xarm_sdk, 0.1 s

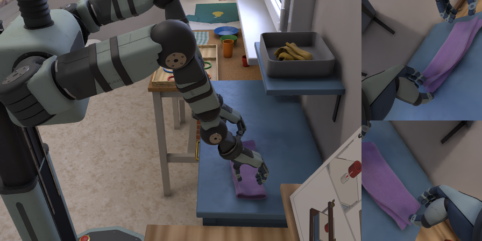R 546 -133 841, 1 -1 -100, 100 -4 1, 38, tips 12 14 104, 18 65 105, 4 65 106, -11 65 102. L 537 73 833, 4 -1 -100, -96 27 -4, 30, tips 13 -18 105, 18 -61 105, 4 -61 105, -11 -61 102. Base. Camera 337 -849 1537, 3 83 -56, 100 -8 -6
right.set_servo_cartesian([546.1, -133.4, 841.3, 179.2, 0.6, 87.7])
right.set_gripper_position(400)
right.move_thumb(12.2, 14.5, 104.4)
right.move_index(17.8, 64.9, 105.1)
right.move_middle(3.7, 65.1, 105.5)
right.move_ring(-10.6, 65.1, 102.3)
left.set_servo_cartesian([537.0, 72.6, 832.8, -177.7, 0.0, -105.4])
left.set_gripper_position(319)
left.move_thumb(12.8, -18.2, 104.7)
left.move_index(18.0, -61.0, 105.3)
left.move_middle(3.7, -61.0, 105.4)
left.move_ring(-10.9, -60.7, 102.5)
base.move(0.0, 0.0, 0.0)

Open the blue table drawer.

right.set_servo_cartesian([545.4, -132.7, 842.7, 179.2, 0.6, 87.7])
right.set_gripper_position(484)
right.move_thumb(12.3, 10.7, 104.4)
right.move_index(17.8, 68.3, 105.0)
right.move_middle(3.7, 67.9, 105.5)
right.move_ring(-10.5, 68.0, 102.3)
left.set_servo_cartesian([530.3, 77.6, 833.4, -176.0, -0.1, -106.3])
left.set_gripper_position(313)
left.move_thumb(12.7, -17.9, 104.7)
left.move_index(18.0, -61.1, 105.3)
left.move_middle(3.7, -61.7, 105.3)
base.move(0.0, 0.1, 0.0)
